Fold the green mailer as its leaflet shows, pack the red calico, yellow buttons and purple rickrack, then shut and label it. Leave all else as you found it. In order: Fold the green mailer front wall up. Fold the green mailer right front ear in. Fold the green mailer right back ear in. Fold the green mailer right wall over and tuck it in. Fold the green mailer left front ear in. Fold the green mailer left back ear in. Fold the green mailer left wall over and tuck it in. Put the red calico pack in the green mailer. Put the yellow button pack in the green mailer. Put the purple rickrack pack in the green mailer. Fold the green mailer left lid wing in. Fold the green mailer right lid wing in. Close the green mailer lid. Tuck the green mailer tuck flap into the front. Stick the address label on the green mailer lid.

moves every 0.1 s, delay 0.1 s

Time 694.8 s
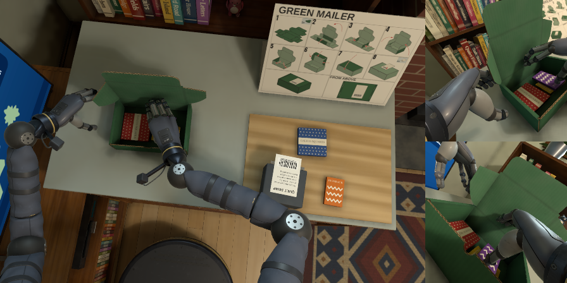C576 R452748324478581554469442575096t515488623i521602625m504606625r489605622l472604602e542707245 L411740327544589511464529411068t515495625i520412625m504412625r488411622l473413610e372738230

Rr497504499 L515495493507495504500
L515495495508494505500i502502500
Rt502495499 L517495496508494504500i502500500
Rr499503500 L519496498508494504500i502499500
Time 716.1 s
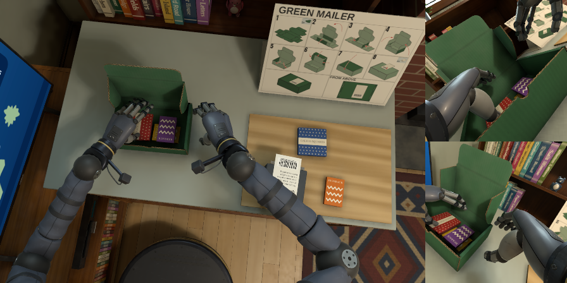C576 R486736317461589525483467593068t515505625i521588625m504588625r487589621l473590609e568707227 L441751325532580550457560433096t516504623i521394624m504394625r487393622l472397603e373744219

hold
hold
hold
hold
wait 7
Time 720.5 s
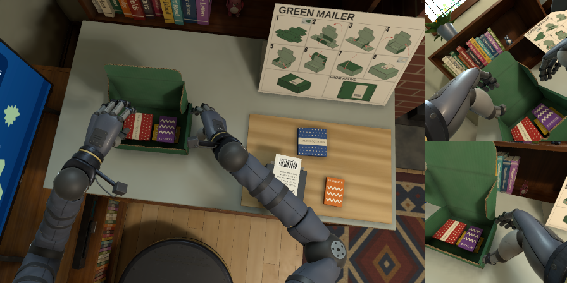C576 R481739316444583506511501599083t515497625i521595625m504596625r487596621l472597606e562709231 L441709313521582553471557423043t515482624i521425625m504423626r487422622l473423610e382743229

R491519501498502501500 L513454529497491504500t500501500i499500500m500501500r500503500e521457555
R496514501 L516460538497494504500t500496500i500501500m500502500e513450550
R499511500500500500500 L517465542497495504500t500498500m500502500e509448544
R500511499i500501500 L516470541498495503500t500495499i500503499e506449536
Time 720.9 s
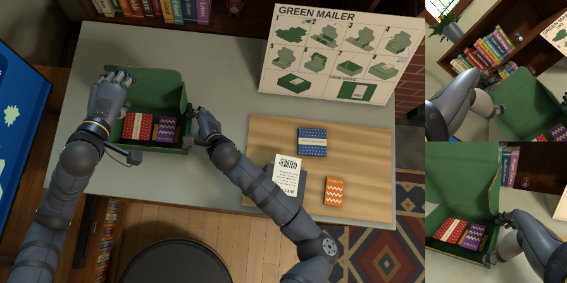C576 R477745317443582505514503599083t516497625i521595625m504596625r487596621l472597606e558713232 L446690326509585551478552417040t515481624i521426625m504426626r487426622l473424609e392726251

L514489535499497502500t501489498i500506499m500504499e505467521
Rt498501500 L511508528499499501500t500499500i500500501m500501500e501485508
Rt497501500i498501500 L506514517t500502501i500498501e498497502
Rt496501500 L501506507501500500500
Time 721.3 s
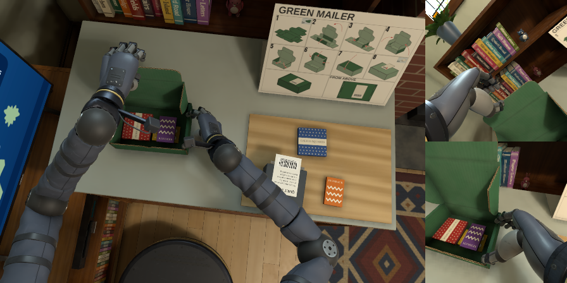C576 R478745316442582506514503599083t518497625i522595626m504596625r487596621l472597606e558713232 L452687339504587549480549415030t515474624i521430625m504429625r487426622l473424609e395711261

Lm500499500
Rt495501500 L500502502500500500500
Ri497501500
Rt495501499
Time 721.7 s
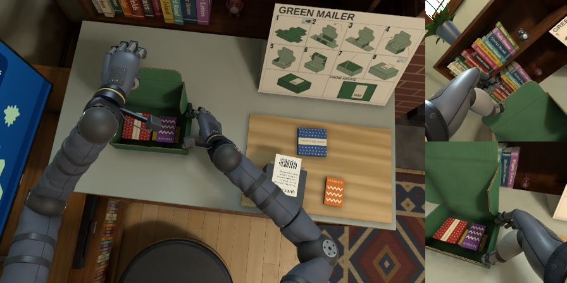C576 R478745316442581506514503599083t517497625i522596626m504596625r487596621l472597606e558713232 L451688340504587550480550415036t515478625i521427626m504428625r487426622l473424609e394711261

Rt494502499i497501499 L500502501t500495500i500505500m500504500r500505500l500503500
L500508502t500494500i500506500m500505500l500504500
L500514502i500506500m500505500r500505500
Rt494502500 L499518503t500495500i500506500m500505500r500506500l500504500
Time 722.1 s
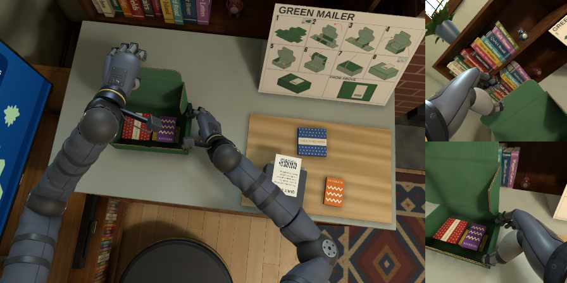C576 R477745316442581506514503599084t516497624i521596625m504596625r487596621l472597606e558713232 L451689340504587550480550415027t515474625i521432626m504431625r487431622l473427609e394712261

L499519502t500495500i500506500m500505500r500505500l500505500
L500519502i500506500m500505500r500506500
L500517502t500495500i500506500m500505500r500506500l500505500
Rt493503501m501500500 L500512502500500500500t500495500i500501500m500505500r500506500l500505500
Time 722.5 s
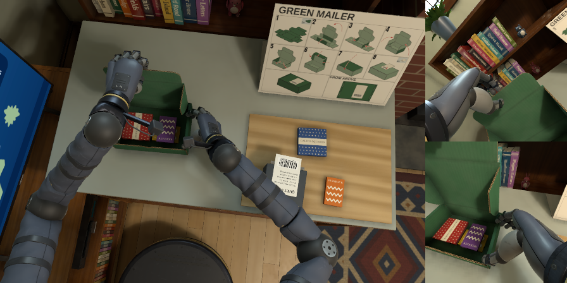C576 R477745316442582506514503599084t516497624i521596625m504596625r487596621l472597606e558713232 L451696340504586550480550416017t515469625i521438626m504436625r487436622l473432609e393716258

L500505502t500495500m500505500r500506500l500506500
Ri497501501 Lt500495500m500505500r500506500l500506500
Lt500495500m500505500r500506500l500506500
Lt500495500m500505500r500506500l500506500
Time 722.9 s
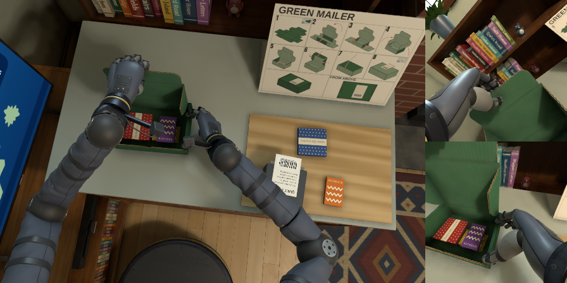C576 R477745316442581505514504599083t516498625i521596626m504596625r487596621l472597606e558713232 L451698340504586550480550416007t515463625i521439626m504443626r487444622l473439610e392718257

Rt497502500i499498500m501499500 Lt500494500m500505500r500502499l500506500
Rt499507501i500495500m500497500 Lt500493498i500505499m500501499r501503499
Rt500514501i500492500m500496500 L499502502500500500500t501483492i499510496m500503497l500502499
Rt499516501i499491501m500496500 Lt503473487i499515495m500506496r501505498l501502499
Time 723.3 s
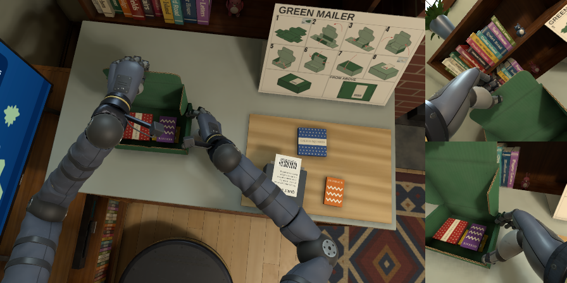C576 R478745316442581506514503599082t517498625i522595626m504595625r487596621l472597606e558713232 L451698340504586550480550416003t515461625i521441625m504445626r487446622l472444610e392717258

Rt498514501i499492501 Lt503473486i499512495m500508496r501506497l501503499
Rt497506500i498495501m501500500 L500501502l501503499
Rt496498499i498497500m500501500
Rt496495499i498498500m500502500
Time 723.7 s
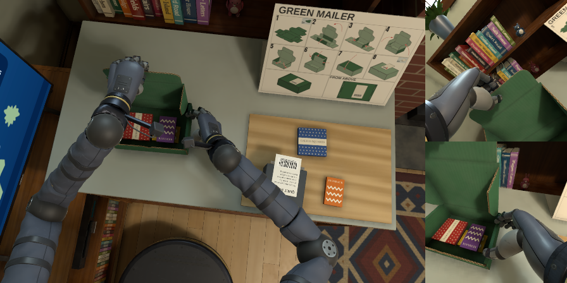C576 R478745317442582507515502599069t519509626i522594626m504592625r487596621l472597606e558714231 L451699340504586550479550416000t516459624i520444624m503446625r487447622l472444610e392718257

Rt496494499i499499500m500502500 Lt502474488r501504498
Rt496493499m500502500
Rt496493499i499500500 L499501501502500499500
Ri498500500 L499501499506500499500
Rt496495500m500501500 L499502497509499499500
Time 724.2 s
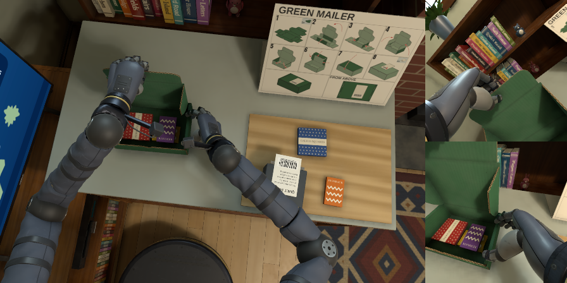C576 R477745317443582507515502599075t519505625i523595626m504594625r487596621l472597606e558714231 L451699340505586551479551416000t516459624i520444624m503446625r488447622l472445609e392718257

R500509499i498500500 L499502497511499498500
Rt496496500m500501500 L499503497512499498500
L499504497512499498500
L499504496511500499500
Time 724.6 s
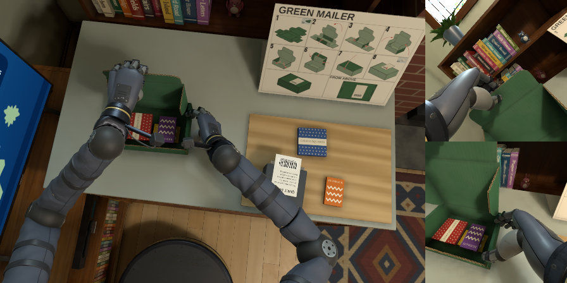C576 R477745316442581507515502599078t519502625i523595625m504595625r487596621l472597606e558714231 L451699339506577563480563425000t516459624i520444624m503446625r488446622l472444609e389723253

Ri498500500 L499505496511500499500
L499506497511499498500
L499507497511499498500e495514485
L499508498511499498500
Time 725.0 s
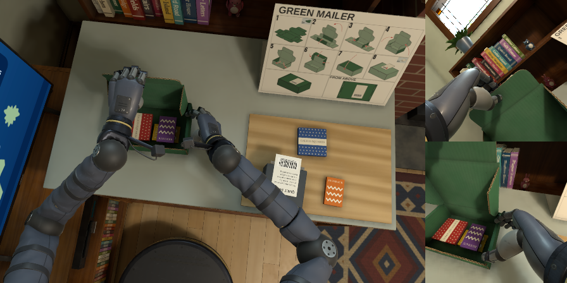C576 R477745316442581507515502599079t519501625i523596625m504595625r487596621l472597606e558714231 L451699337507568573481573435000t516459624i520443624m503446625r488446622l472444609e386729247

L499510498511499498500
L499512498511499498500t502475489l502504499
L499514498511500498500
L499516499511500498500
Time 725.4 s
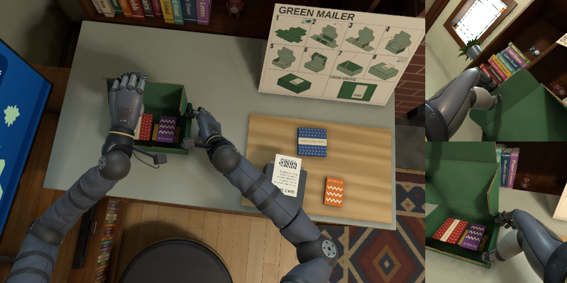C576 R477745316442582507515502599080t519501625i523596625m504596625r487596621l472597606e558714231 L451700334508553585482584449000t516458624i520443624m503446625r488445622l472443610e385735241

L499518501511499498500t502477489i500513495m502509495r500506497
L499520502510499498500
L499522502510499498500
L500524503510500498500e510514479
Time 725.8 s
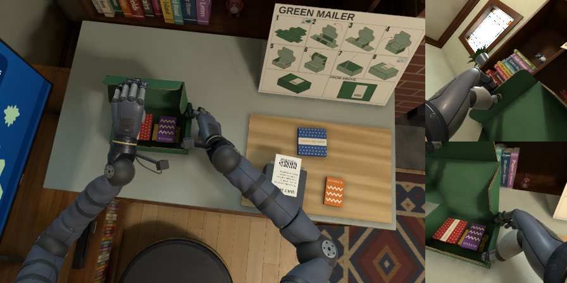C576 R477745316442582507514502599080t519501625i523596625m504596625r487596621l472597606e558714231 L451704333508537592483592464000t516457623i521443624m504445625r487446622l473444610e387742232

L500527504509500498500e503508487
L500523504506500498500r501503499l499500500e499503494
L500515504502500499500
hold
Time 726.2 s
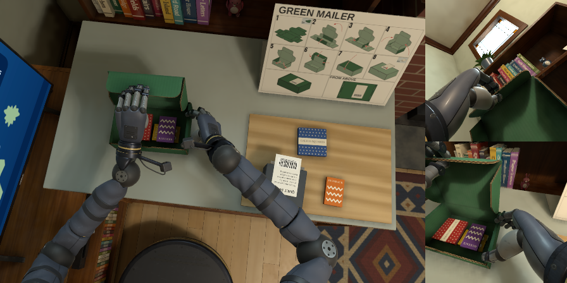C576 R477745316442582507515502599080t519501625i523596625m504596625r487596621l472597606e558714231 L451711333509524597485596478000t516457623i521444624m505446624r487448621l474447609e388746226

hold
hold
L500505502497498493500t500488495i500505498m500504498r500501500
L500506501496496488500t500499500i500501500m500501500r500501500e510502498
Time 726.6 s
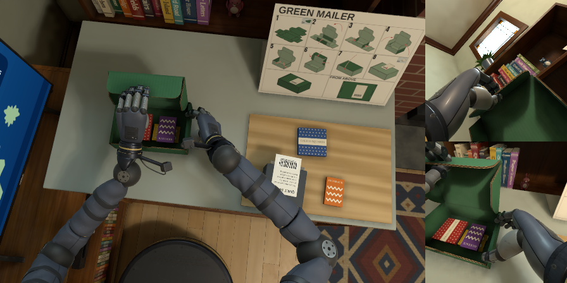C576 R477745316442582507515502599080t519501625i523596625m504596625r487596621l472597606e558714231 L451712333509523597485597478000t516457624i521444624m505446624r488448621l473446609e388746226

L500507502495497490500t500501500i500498500m500499500r500499500l500498500e504500502
L500507503495499496500t500502499i500496500m500497500r500498499l500497500e497498504
L500508503496500499500t500502499i500495500m500496500r500496500l500495500e497499502
L500509502496500500500t500510500i500490501m500492500r500489501l500491500
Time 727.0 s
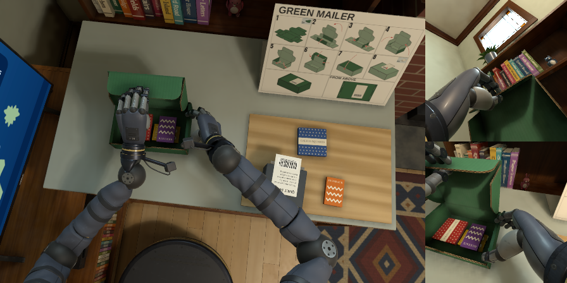C576 R477745316442581507515502599080t519501625i523596625m504595625r487596621l472597606e558714231 L451713332508526596497597474001t516460624i521443624m505444625r487446622l473445609e390746226

L500510502496500500500t500519501i500483501m500483500r500484500l498483501
L500509503496500500500t500523501i500475501m499477499r500479499l498480501
L500509503496500500500i500478500m499480499r501483498l500484500
L500508502496500500500t499509500i500488500m499485499r501485498l501490499
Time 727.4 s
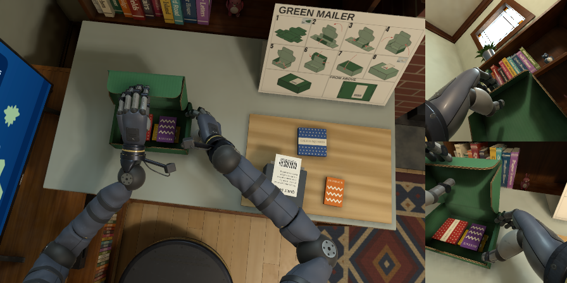C576 R477745316442582507515502599080t519501625i523596625m504595625r487596621l472597606e558714231 L451715332509531595497595469036t516476624i521425625m505426625r487427622l471428610e389746226

L500508502496500500500i500501500m500495500r501490498
L500508502496500500500i500508500m500504501r501494499l501498500
L500508502496499500500t500501500m500508501r500502501
L500509502496499500500i500509500m500509501r499507502
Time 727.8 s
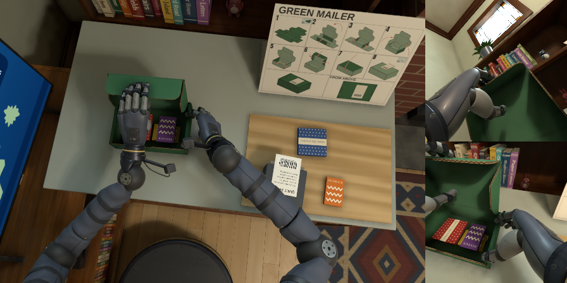C576 R477745316443582507515502599080t519501625i523596625m504595625r487596621l472597606e558714231 L451718332508535593496594465057t515485624i521414625m504413624r488411619l472417609e389746225

L500510502496500500500i500509500m500508500r499508502l500501500
L500511503496500500500i500509500m500508500r499506501
L500511503495500500500i500509500m500508500
L500511503495500500500m500508500
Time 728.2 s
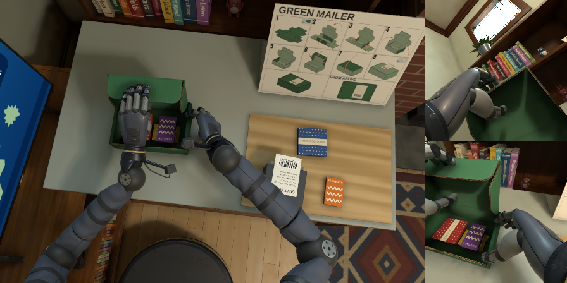C576 R477745316443582507515502599080t518501625i523596625m504596625r487596621l472597606e558714231 L451720332508539592496592461053t515486625i521418625m504417625r488419622l473418609e390747225

L500510503495500500500i500509499m500509499
L500511504495500500500m500511499
Rt497499499 L500511504494500501500i500510499m500512498
L500511504494500501500i500510499m500513498
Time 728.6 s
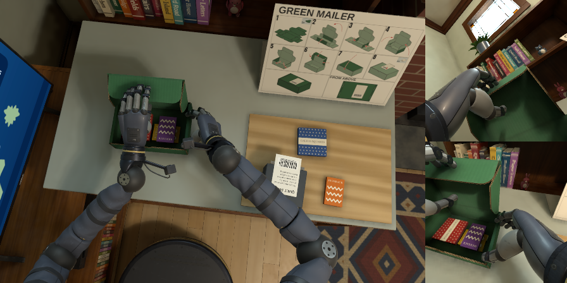C576 R477745316443582507515502599080t518501625i523597625m504596625r487596621l472597606e558714231 L451720331508542590497591458054t515486625i521418626m504416626r487420622l473418609e390746225

Li500511499m500514497
Lm501515497
Li500511499m501516497
Li499511499m501516497
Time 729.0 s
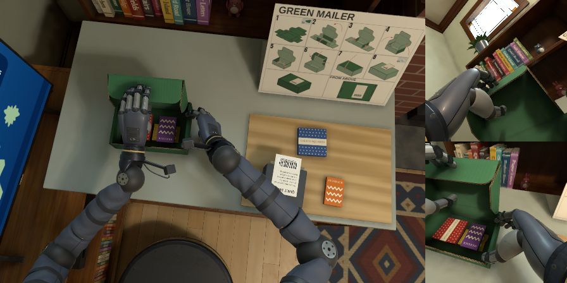C576 R477746316443582507515502599081t519501625i523597625m504596625r487596621l472597606e558714231 L451720331508544589496590456053t515486625i521419625m504416626r487420622l473418609e389746226

Rt497498500 L500510504i499511499m500517497
L500502501i499512499m500518496
L499491497
L499481492496500500500e494494508
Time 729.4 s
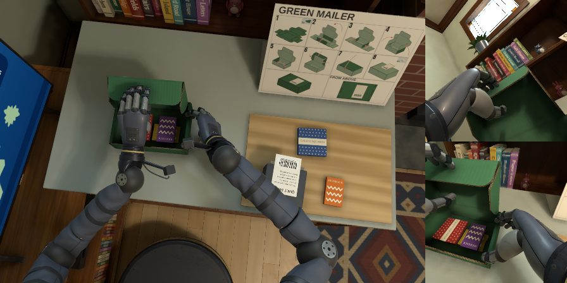C576 R477746316443582507514502599081t519500625i523597625m504596625r487596621l472597606e558714231 L450718330508545589496589455046t515486625i521426625m504424625r487420622l473418609e389746226

L498472487495500500500i500502500
L497469476493500500500i500498500m500502500
L497469468490500501500i500493501m500498501
L499475476486500501500i500491501m500490503
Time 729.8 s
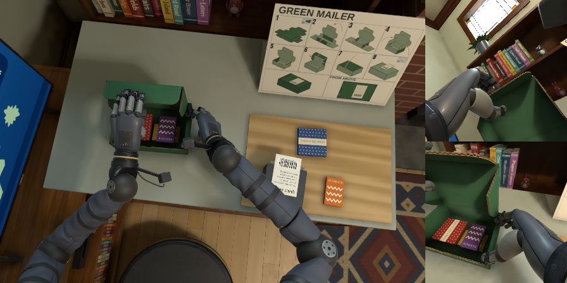C576 R477746316443582507515502599081t519499625i523596625m504595625r487596621l472597606e558714231 L449707322508552585496585448040t515486625i521429625m504433622r487420622l473418609e387744229

L501480491483500501500m500489503
L502485503482500502500m500490502e515480532
L503487507482500502500e511474536
L502488508482500502500e507469537
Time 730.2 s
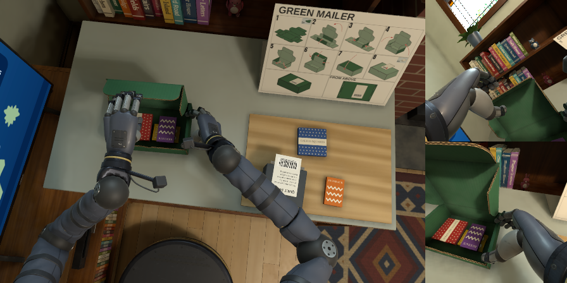C576 R477746316442582507514502599081t519500625i523596625m504595625r487596621l472597606e558714231 L450700317507569572494573432049t515486625i521422626m504423625r487420622l473418609e391738238

L502489508481500502500e506465535
L502490511481500501500e505464532
L503491514482500501500e505463529
L502495518482500502500e504464526
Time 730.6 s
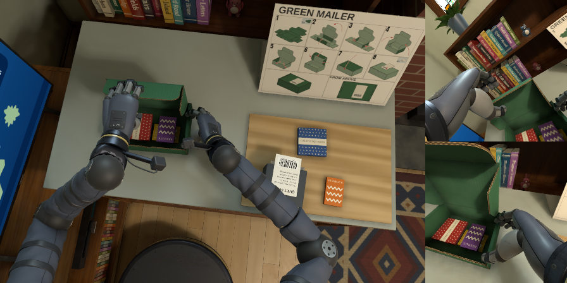C576 R477746316443582507515502599081t519499625i523596625m504595625r487596621l472597606e558714231 L450696319505586551492552415050t515486625i521421626m504421626r487420622l473418609e394724253

L502498523482500502500e504463523
L502499526482500501500e504463520
L503499526483500501500e506462518
L503499525483500501500e509462516
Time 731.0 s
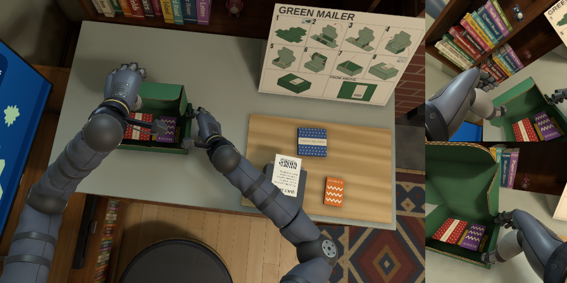C576 R477746316443582507515502599081t519499625i523596625m504595625r487596621l472597606e558714231 L452694328502597524491524403050t515486625i521421626m504421626r487420622l473418609e396709263

L503500525483500501500e510463513
L502500522485500501500e508463511
L501500518488500501500e507468508
L500500511e504483504
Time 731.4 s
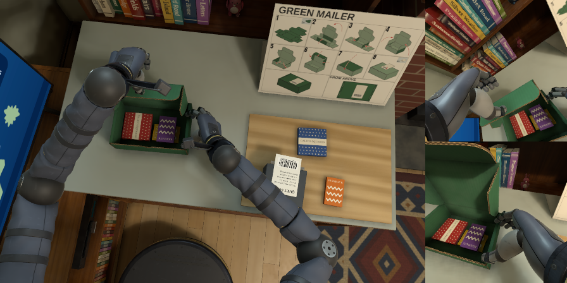C576 R477746316443582507514502599081t519499625i523596625m504595625r487596621l472597606e558714231 L453694336500600500491500400050t515486625i521421626m504421626r487420622l473418609e399692268

Le501496501
L500502502500500500500
hold
hold
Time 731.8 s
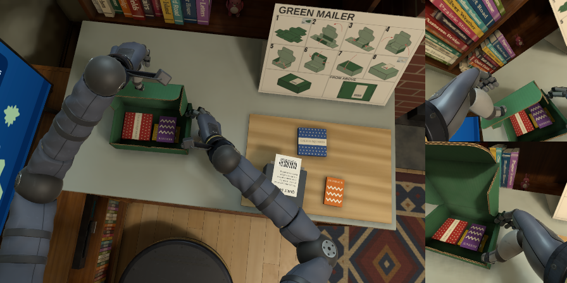C576 R477746316443582507515502599081t519499625i523596625m504595625r487596621l472597606e558714231 L453694338500600496491496400050t515486625i521421626m504421626r487420622l473418609e400688269

L501509503496500500500e500496501
L500517504492499501500e499492501
L500523503491499501500
L500526500492500500500
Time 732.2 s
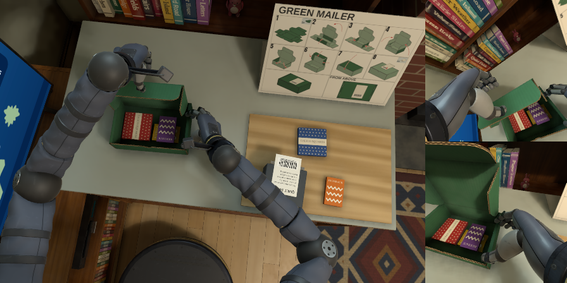C576 R477746316443582507514502599081t519499625i523596625m504596625r487596621l472597606e558714231 L453697338499600491492491401050t515486625i521421626m504421626r487420622l473418609e400686270

L500528492494500500500e492510498
L498527485e482514497
L497525479e480520495
L497522477
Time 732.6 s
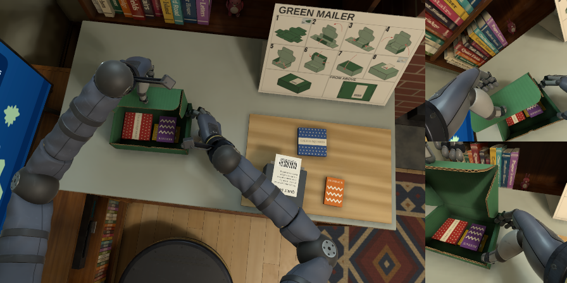C576 R477746316442581507514502599081t519499625i523596625m504596625r487596621l472597606e558714231 L452709333499599483492483402050t516486625i521421626m504421626r487420622l473418609e397690269

L498519479502500500500
L499517482505501500500
L499515485508501499500
L498514488510500499500t500499500
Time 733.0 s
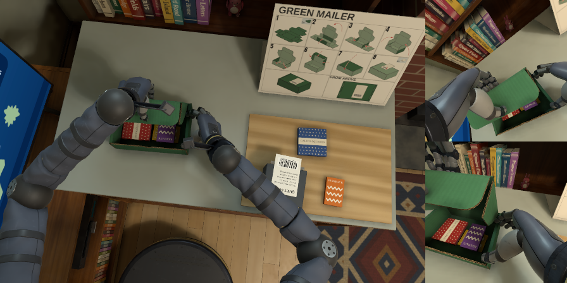C576 R477746316442582507514502599081t519499625i523596625m504596625r487596621l472597606e558714231 L452716324499599488492488401051t515486624i521421626m504420626r487420622l473418609e390699266

L499513489511500499500i501500500
L499513490511500499500
L499513492511500499500
L499514494511500499500
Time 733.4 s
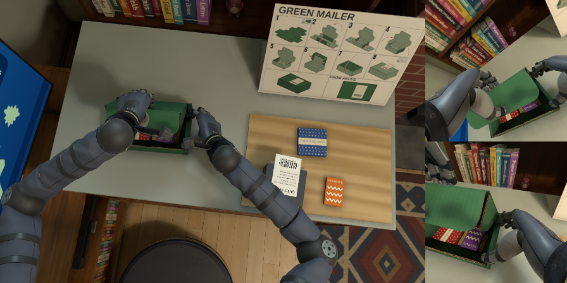C576 R477746316442582507514502599081t519500625i523596625m504596625r487596621l472597606e558714231 L451721319501600505492505400051t515486624i521420626m504420626r487420622l473418609e383707262

L500514495511500499500t499498500m500501500
L499514495511500499500
L499514496512500499500e491518486
L499515497512500500500
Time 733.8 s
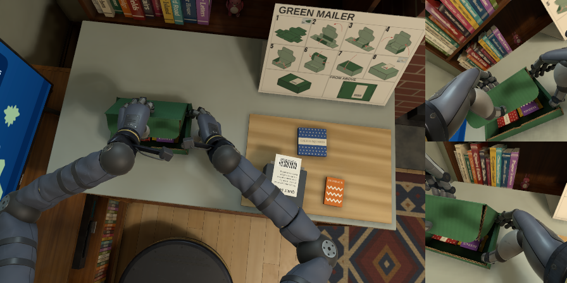C576 R477746316442582507514502599081t519500625i523596625m504596625r487596621l472597606e558714231 L451725316502598521492521403051t515486624i522420626m504421626r487420622l473418609e378713257

L500518498511500500500
L500519499511500499500
L499519498512500499500
L499516497512500499500
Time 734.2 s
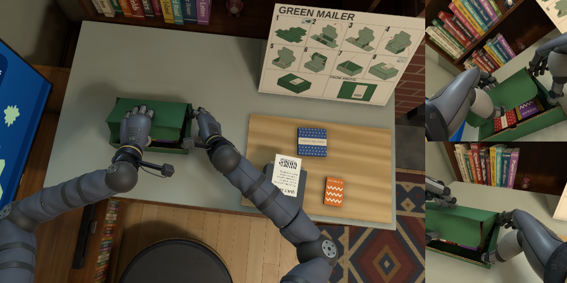C576 R477746316442582507514502599081t519500625i523596625m504596625r487596621l472597606e558714231 L451731315503593537492537408050t514486624i522421626m504421626r487420622l473418609e374720251

L499514498511499499500t501498500
L499512499509499499500
L499510499508500500500
L500508500507500500500
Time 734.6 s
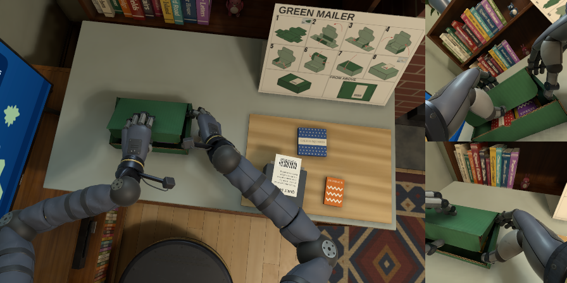C576 R477746316443582507514502599081t519500625i523596625m504596625r487596621l472597606e558714231 L451735313504587549493549413051t514486624i522421626m504421626r487420622l473418609e371725245

L500508500506500500500
L500507500505500500500i499500500
L499507500505500500500m500500499
L499507500506500499500t501498500i499501500
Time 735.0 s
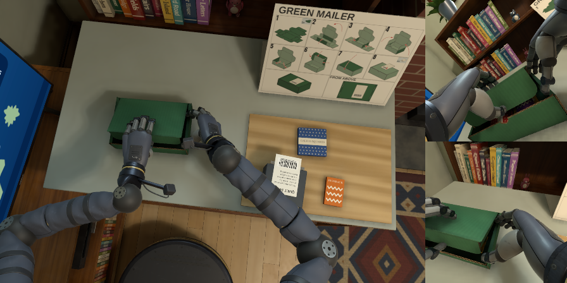C576 R477745316443582507515502599081t519500625i523596625m504596625r487596621l472597606e558714231 L451738312505582556493557418051t515486624i521420626m504420626r487420622l473418609e370727242

L499507500506500499500m500501499
L500507501505500500500
L500505502e499500499
Lt501498500i500502499m500502500
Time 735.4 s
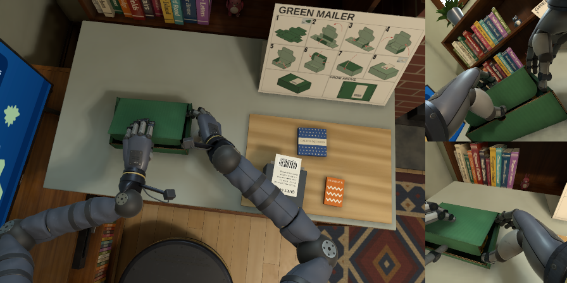C576 R477745316443582507515502599081t518500625i523596625m504596625r487596621l472597606e558714231 L451740311506577563493563423051t515486624i520420626m504420625r487420622l473418609e369730239

hold
Li501502499
Li501502500
L499501501496500500500
L498501500492500501500
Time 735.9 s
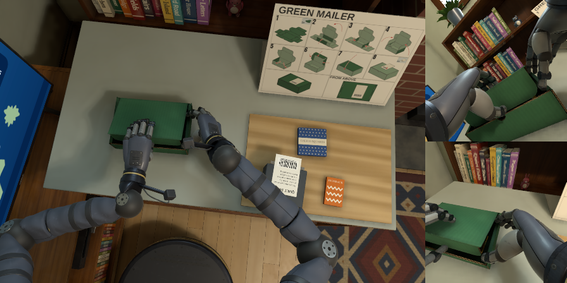C576 R477745316443582507515502599081t518500625i523596625m504596625r487596621l472597606e558714231 L451740311505577563493563423051t515486624i521420625m504420625r487420622l473418609e369729240

L497501499489500501500i500503500m500502500
L496501498488500501500
L495500498488500501500i499502500m500501500r500503500l500503500
L495500497488500501500t500494500i499504500m500502500r500505500l500505500
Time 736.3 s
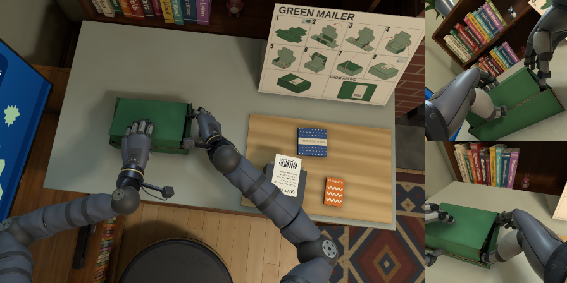C576 R478745316442582507515502599081t519499625i523596625m504596625r487596621l472597606e558714231 L450740310505584554493554416053t516487624i522419625m504419625r487420622l473418609e369727242

L496501497487500501500t499501500i499502500r500499500l499500500
L496502497487500501500l500498500e501492508
L497502498487500501500m500504500e502492509
L497503498487500501500i500503500
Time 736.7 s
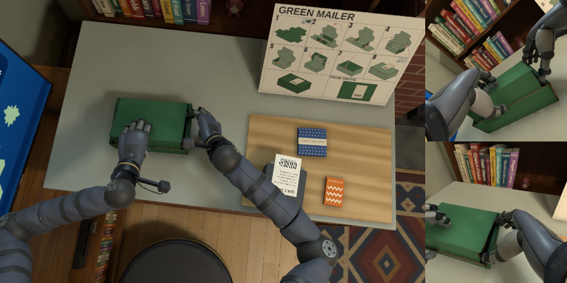C576 R478746316443582507515502599081t518499625i523596625m504596625r487596621l472597606e558714231 L448739307504593536492537407051t515484624i521419625m504417626r487421622l472420609e369724244

L498505498488500501500m499506499
L498507497489499501500i500503500m499508499
L498509497489499502500m499509498
L498511497488500502500i500505500m499512498
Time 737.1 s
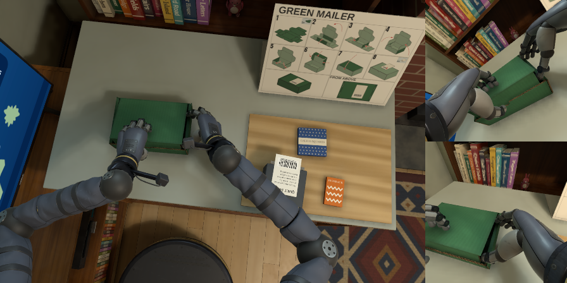C576 R478746316443582507515502599081t519499625i523596625m504596625r487596621l472597606e558714231 L447739306503598522491522403054t515485624i521418625m504414626r487420622l473419609e370722247

L499511499490500501500m500511499
L499515498492500501500i500505500m500512499
L499518497493499501500m500513499
L499520497493499501500i500506500m500514499
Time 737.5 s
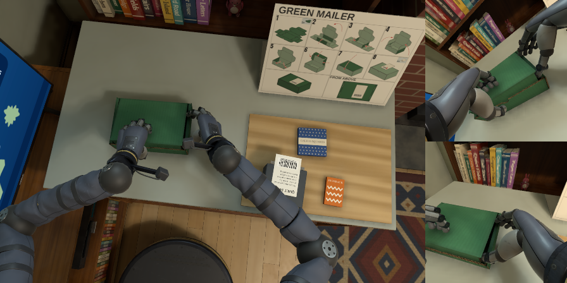C576 R478745316443582507515502599081t518500625i523596625m504596625r487596621l472597606e558714231 L447739305502599513491513401053t515485624i521419625m504416625r487420622l473419609e372721249

L499513499494500501500i500501500
L499516498494500501500
L499516498494500501500
L499516498i500500501m501507500
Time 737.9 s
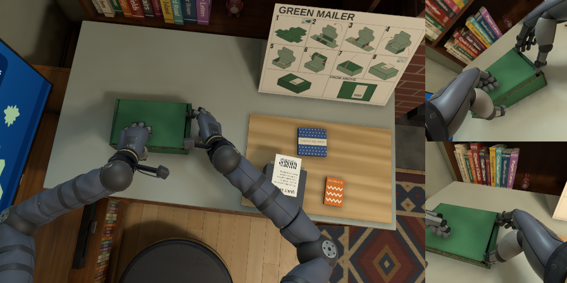C576 R478746316443582507515502599081t518500625i523596625m504596625r487596621l472597606e558714231 L447742304501600508491508401048t515485624i521422625m503422625r487420622l473419609e372722249

Li500500501m501507500
Li500499500m501506500
L500516499
R500506501 L500511500
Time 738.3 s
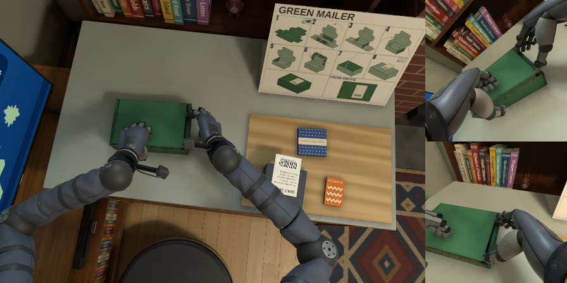C576 R478745316443582507515502599081t518500625i523597625m504596625r487596621l472597606e558714231 L447742304501600508491508401049t515485624i521422626m504422625r487420622l473419609e372722249

R501504501 L500506500
R503502501 L500504501
R506500500 L500503501m501505500
R511498500 L500503500m500504501
